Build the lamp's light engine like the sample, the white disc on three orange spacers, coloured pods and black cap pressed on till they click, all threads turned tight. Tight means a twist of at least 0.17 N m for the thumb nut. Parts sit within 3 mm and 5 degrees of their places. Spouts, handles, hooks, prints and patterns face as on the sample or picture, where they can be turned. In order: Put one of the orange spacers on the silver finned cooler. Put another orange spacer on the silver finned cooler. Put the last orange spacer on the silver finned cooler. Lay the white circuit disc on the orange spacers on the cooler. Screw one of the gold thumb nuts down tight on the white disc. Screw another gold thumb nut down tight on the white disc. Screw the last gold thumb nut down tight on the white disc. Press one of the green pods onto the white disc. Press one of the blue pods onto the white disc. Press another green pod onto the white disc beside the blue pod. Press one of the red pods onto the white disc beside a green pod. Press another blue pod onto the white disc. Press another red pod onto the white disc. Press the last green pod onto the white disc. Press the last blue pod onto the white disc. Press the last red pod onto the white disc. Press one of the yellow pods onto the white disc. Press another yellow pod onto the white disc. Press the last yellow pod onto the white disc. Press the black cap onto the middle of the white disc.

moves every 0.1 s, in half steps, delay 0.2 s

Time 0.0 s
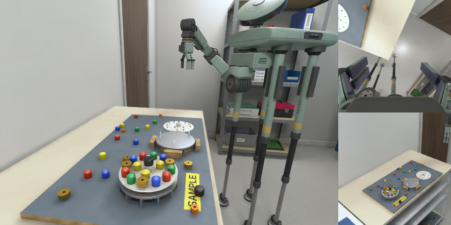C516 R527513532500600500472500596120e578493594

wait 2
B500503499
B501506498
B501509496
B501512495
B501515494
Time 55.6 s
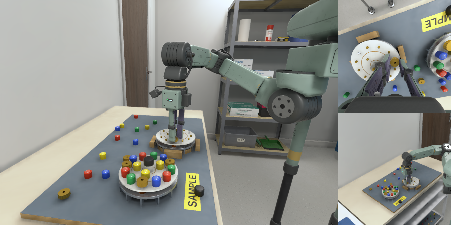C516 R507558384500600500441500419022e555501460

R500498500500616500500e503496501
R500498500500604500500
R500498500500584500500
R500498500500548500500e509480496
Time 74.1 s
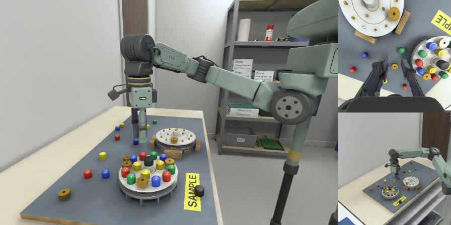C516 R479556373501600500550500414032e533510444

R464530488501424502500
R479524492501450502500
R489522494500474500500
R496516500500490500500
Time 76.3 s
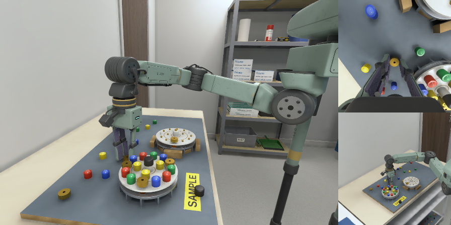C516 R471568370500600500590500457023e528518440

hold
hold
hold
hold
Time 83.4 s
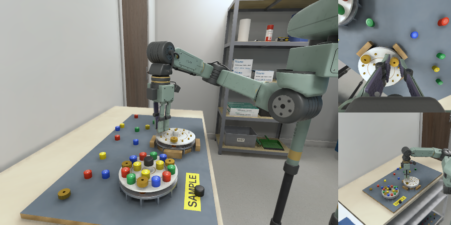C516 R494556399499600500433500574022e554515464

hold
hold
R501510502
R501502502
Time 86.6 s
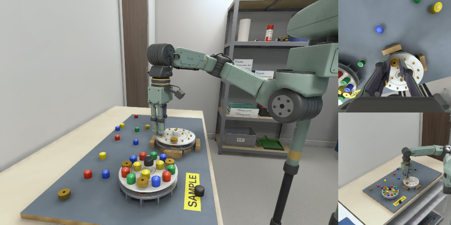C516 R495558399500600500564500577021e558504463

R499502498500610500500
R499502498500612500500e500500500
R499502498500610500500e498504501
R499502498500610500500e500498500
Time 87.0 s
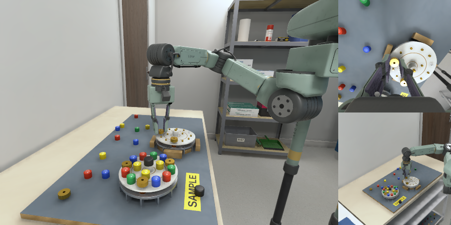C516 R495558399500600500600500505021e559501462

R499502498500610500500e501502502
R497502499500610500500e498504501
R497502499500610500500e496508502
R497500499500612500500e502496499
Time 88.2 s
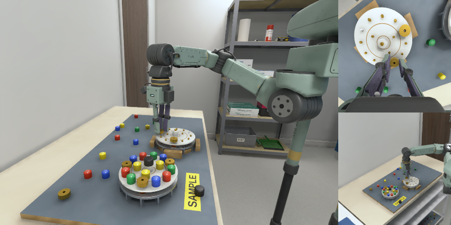C516 R494558399500600500426500432021e559501462

R500500500500612500500
R500500500500608500500e508474492
R500500500500598500500
R500500500500580500500e500502500
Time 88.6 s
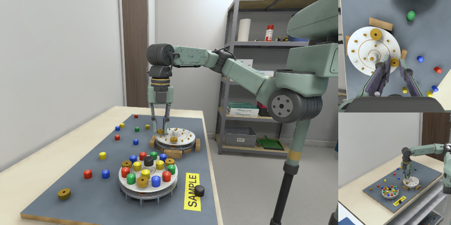C516 R494558399500600500400500507021e560498461

R500500500500546500500e493520505
hold
hold
R500500500
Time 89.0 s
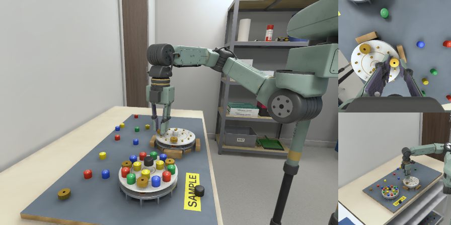C516 R494558399500600500410500544021e560499461

R500500500500500500510
R500500500500500500509
hold
hold
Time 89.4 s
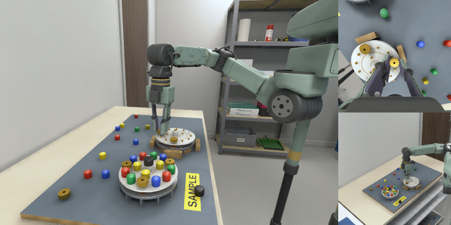C516 R494558399500600500410500544028e560499461

hold
hold
R502500499500466500500
R502500499500430500500
R500500500500406500500
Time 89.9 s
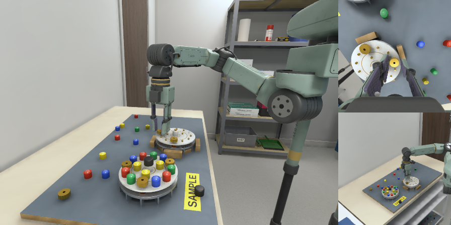C516 R495558399500600500406500535031e560500462

R500502500500390500500e483542505
R500502500500384500500
R500500500500380500500
R500500500500384500500
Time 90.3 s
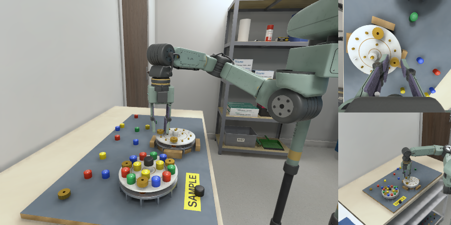C516 R495558399500600500408500460031e557508463

R499500498502382499500e496506500
R500500500500384500500
R500500500500384500500e503496501
R500502500500384500500e502494499
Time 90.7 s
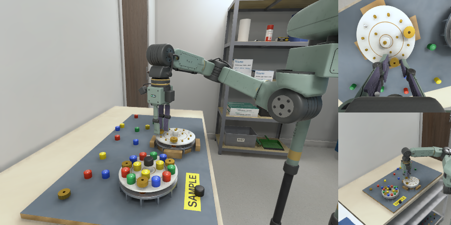C516 R495558399500600500472500404031e556512464

R500500500501382502500
R500500500500382500500e503498501
R500500500500380500500
R500498500500384500500e500498500
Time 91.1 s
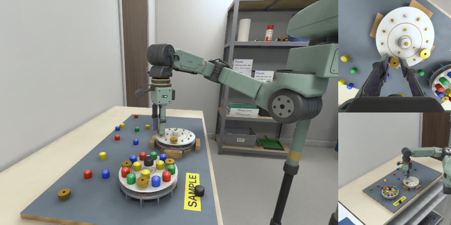C516 R495558399500600500555500417031e556511464

R500500500500384500500e502494499
R500500500500384500500
R500500500500382500500e502494499
R500500500500380500500
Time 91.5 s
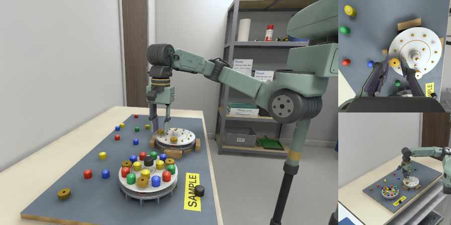C516 R495558399500600500599500487031e556512464

R500500500500382500500e498504501
R500502500500384500500e502494499
R500500500500382500500
R500498500500384500500e500500500
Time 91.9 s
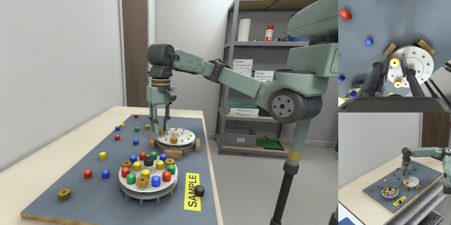C516 R495558399500600500573500568031e556511464

R500500500500384500500e502494499
R500500500500384500500
R500500500500386500500
R498500501500396500500
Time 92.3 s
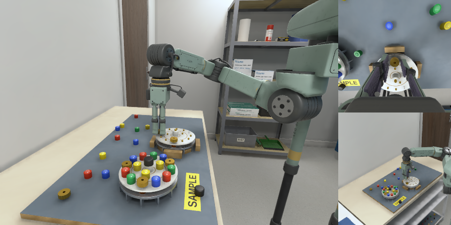C516 R495558399500600500496500600031e556513464

R500500500500416500500
R500500500500452500500
hold
hold
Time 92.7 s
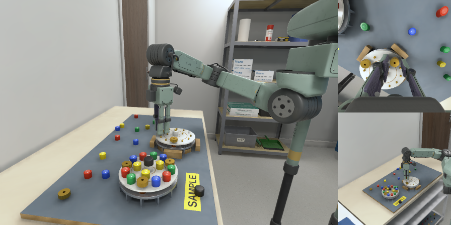C516 R495558399500600499440501580031e554518464

hold
R500500500500500500469
hold
hold
hold
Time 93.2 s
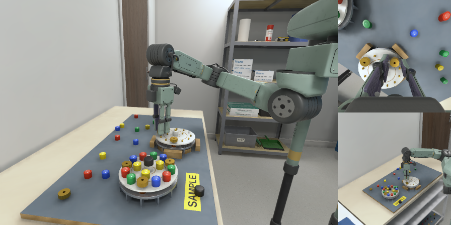C516 R495558399500600500439500579027e554518464

hold
hold
hold
hold
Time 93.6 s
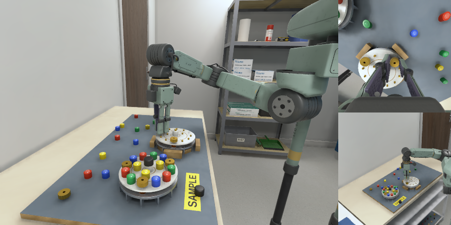C516 R495558399500600500439500579022e554518464

hold
hold
R500500500500534500500
R500500500500570500500
R500500500500596500500
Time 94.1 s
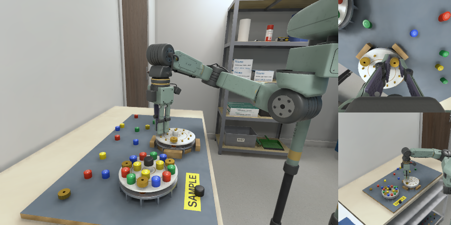C516 R495558399500600500446500584022e554517464

R500500500500610500500
R500500500500616500500
R500500500500616500500e513456494
R500502500500620500500
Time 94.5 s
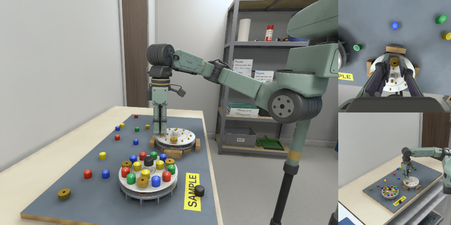C516 R495558399500600500520500598022e556511464

R500502500500618500500
R500502500500618500500
R500502500500616500500e504480494
R499502498500618500500e501492497
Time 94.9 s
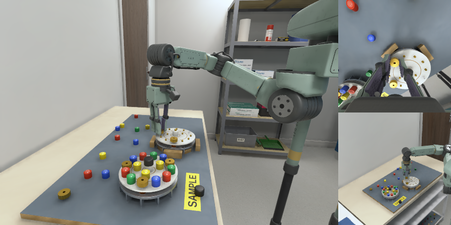C516 R495558399500600500588500548022e559502462

R499502498500616500500e498504501
R499502498500616500500e498504501
R500502500500618500500e499496498
R500502500500618500500e500500500
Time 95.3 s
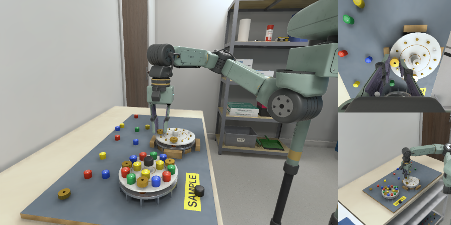C516 R495558399500600500593500464022e559501462

R500502500500620500500e500502500
R500502500500616500500e498506501
R500502500500616500500
R500502500500618500500e498502501
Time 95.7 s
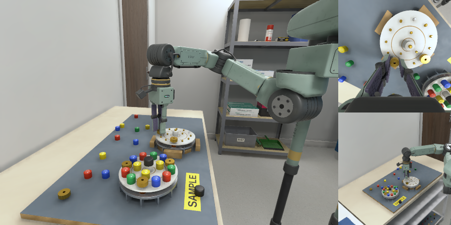C516 R495558399500600500532500405022e559501462

R500502500500620500500e501502502
R500502500500616500500e497510503
R500502500500616500500e503498501
R500502500500618500500e501504502
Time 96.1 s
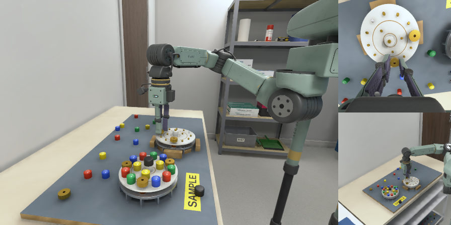C516 R495558399500600500458500409022e559501462

R500502500500618500500e503500501
R500502500500616500500e499506503
R500502500500618500500e501502502
R500502500500602500500
